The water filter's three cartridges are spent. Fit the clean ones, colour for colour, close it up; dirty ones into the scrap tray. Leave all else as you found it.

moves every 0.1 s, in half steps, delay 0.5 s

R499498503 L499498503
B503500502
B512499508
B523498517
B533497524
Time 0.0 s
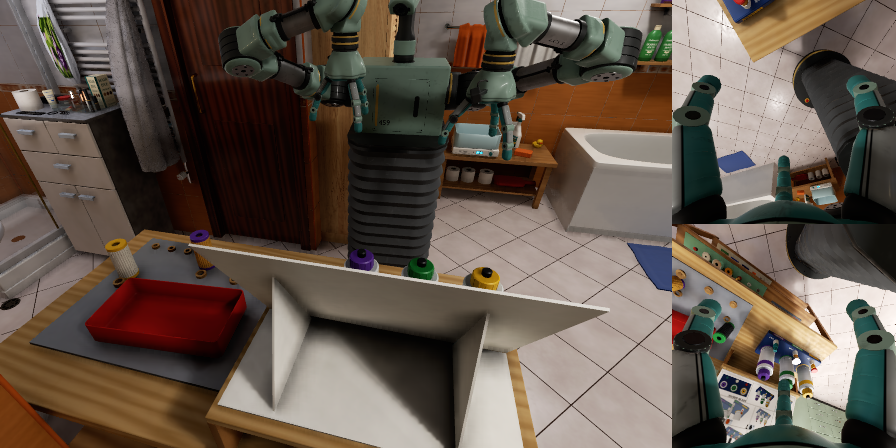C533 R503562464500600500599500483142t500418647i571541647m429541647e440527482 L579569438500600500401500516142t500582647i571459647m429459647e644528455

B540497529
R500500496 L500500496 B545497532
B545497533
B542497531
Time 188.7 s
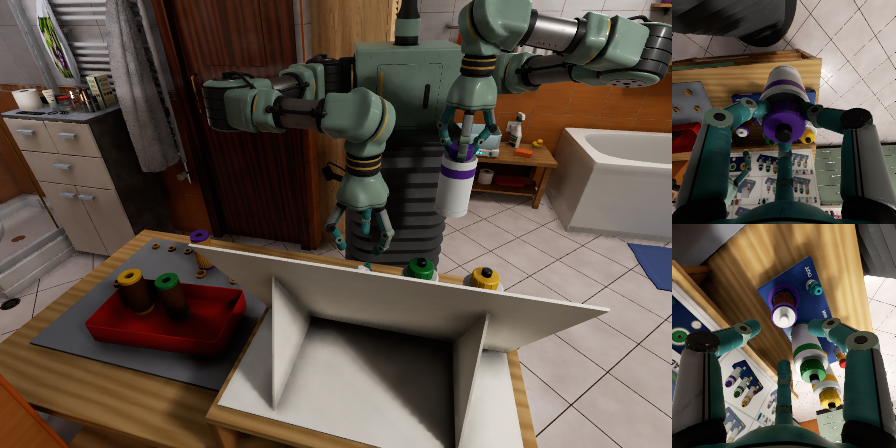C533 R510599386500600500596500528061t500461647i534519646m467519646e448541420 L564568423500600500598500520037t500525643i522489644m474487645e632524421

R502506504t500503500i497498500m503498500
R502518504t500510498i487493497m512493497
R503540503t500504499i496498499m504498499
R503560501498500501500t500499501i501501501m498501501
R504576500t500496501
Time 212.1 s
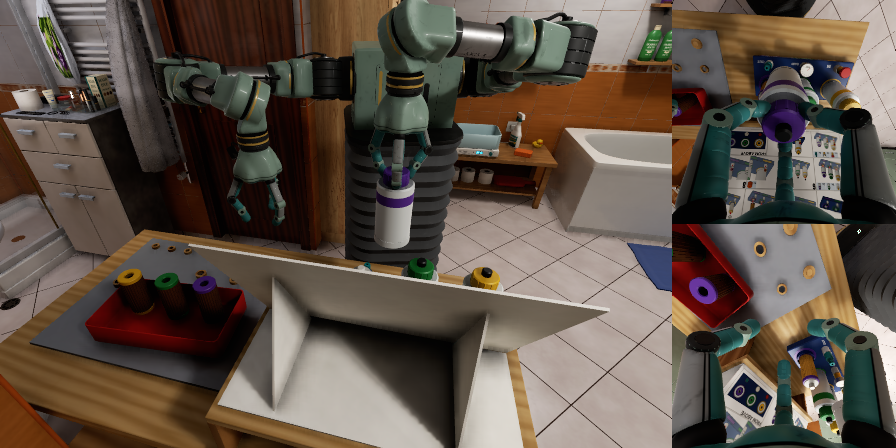C533 R456597410501600499596500527061t500461647i534519647m467519647e408538461 L524571397500600501594499533038t500526644i523488645m474487645e591522415

L501622502t498475487
L502602504t498475487
L501580506t498475487
L501556506t498476487
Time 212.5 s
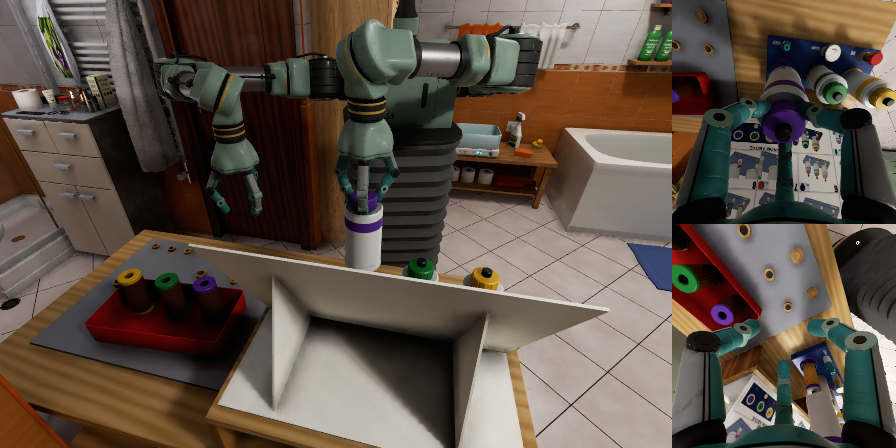C533 R446595415501600500596500528061t500461647i534519647m467519647e404539471 L510580387500600501593500538038t500526644i523488645m474487645e575527416

L502540505t498476487
L503528503t498476487
L503522503501506502500t498476487m542521467
L503512503501546502500t498476488
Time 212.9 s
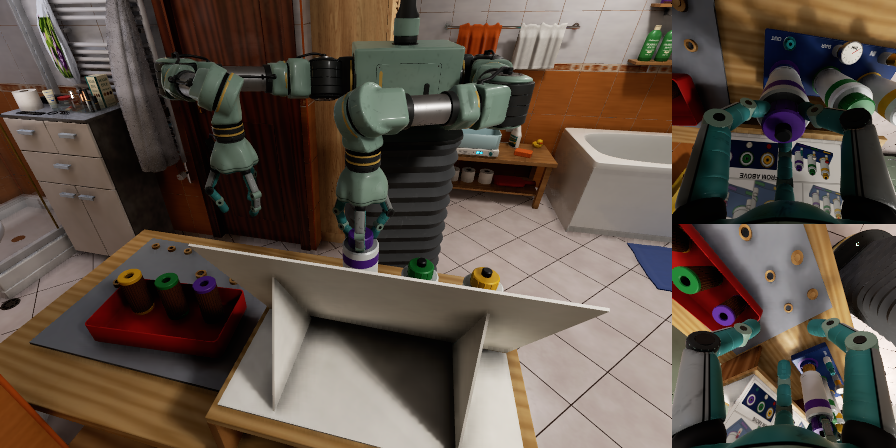C533 R446595415500600500596500528061t500461647i534519647m467519647e404539472 L510599386500600500592500539038t500526644i523488645m474487645e575542415

L503506503501592502500t498476488
L498502505500628500500t500472484i464520472m540520472
L497502503500646500500
L495502504500652500500
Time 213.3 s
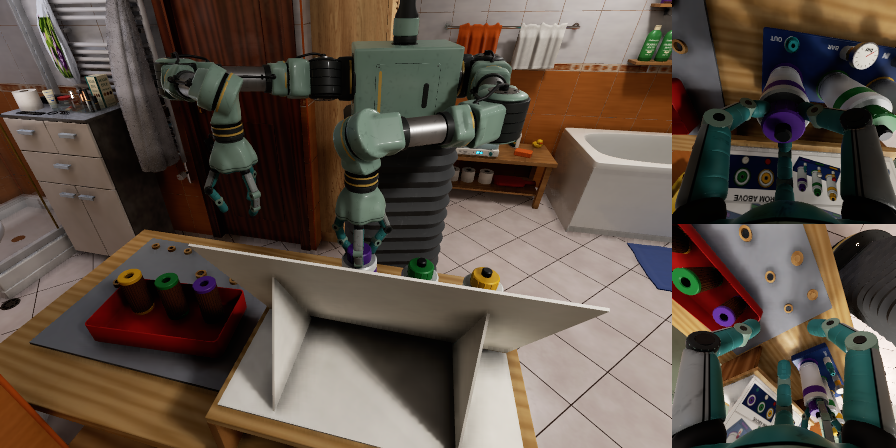C533 R445595415500600500596500528061t500461647i534519647m467519647e404539472 L510608387500600500592500539038t500525644i523488645m474487645e575548414

L496500506501654502500i464518473m540519472
L496500506501656502500
L496500506501656502500
L494500507500656500500
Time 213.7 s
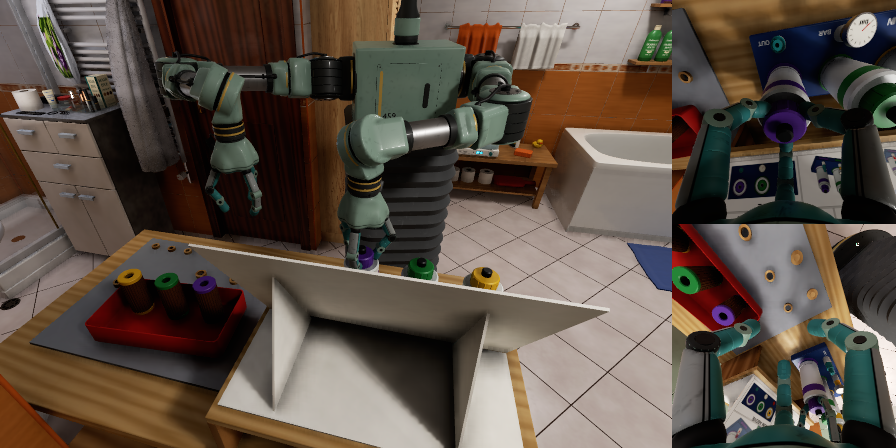C533 R446595415500600500596500528061t500461647i534519647m467519647e404539472 L510609386500600500600500503038t500526644i522488644m473488645e575547414

L494500507500656500500
L495498509500656500500
L493498510502656499500t500471485i462516473m538520473
L493498510502658499500
